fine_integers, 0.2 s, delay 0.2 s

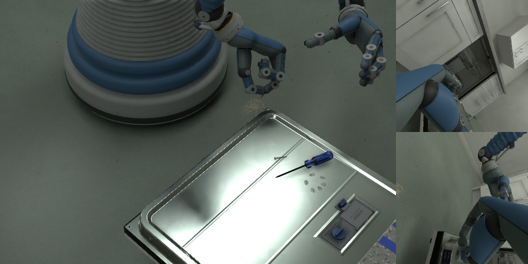R 563 -25 287, 50 -29 -82, 44 90 -5, 0, tips 30 61 176, 34 85 179, 11 72 102, -18 68 91. L 696 115 430, -3 -100 1, -99 3 -11, 154, tips 26 17 196, 37 -167 198, 7 -168 200, -22 -169 194. Camera 1274 -1078 1507, -46 49 -74, 73 69 0
56284,-2504,28705,5504,24821,-2403,0,3015,6065,17581,3384,8520,17918,1113,7150,10173,-1846,6837,9104,69615,11549,42966,11202,-12989,12746,15360,2646,1732,19638,3708,-16705,19850,702,-16767,19956,-2205,-16862,19364

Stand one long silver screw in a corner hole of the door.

56788,-1496,26961,4501,24296,-2699,0,3012,6251,17486,3348,8314,17797,1113,7041,10838,-1843,6698,9617,69611,11571,42988,11212,-12991,12754,15360,2642,1727,19639,3710,-16703,19850,701,-16765,19956,-2209,-16860,19364
